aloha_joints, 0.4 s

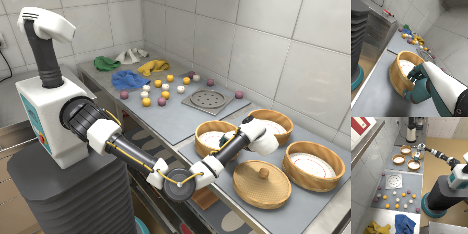R joints 29 62 80 109 -97 -63, 435 -444 78, 4 24 -97, 36 90 24, 28, tips 15 25 124, 21 68 125, 4 68 125, -12 69 122, -27 71 110. Torso joints 378. Base. Camera -227 -793 759, 59 57 -58, 70 -71 1
[0.501, 1.085, 1.403, 1.897, -1.700, -1.098, 0.29, 0.015, 0.025, 0.124, 0.021, 0.068, 0.125, 0.004, 0.068, 0.125, -0.012, 0.069, 0.122, -0.027, 0.071, 0.110, 0.378, 0.000, 0.000, 0.000]

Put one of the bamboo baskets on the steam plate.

[0.497, 1.083, 1.403, 1.895, -1.697, -1.101, 0.20, 0.015, 0.031, 0.124, 0.021, 0.064, 0.125, 0.004, 0.063, 0.125, -0.013, 0.063, 0.122, -0.027, 0.066, 0.110, 0.378, 0.000, 0.000, 0.000]
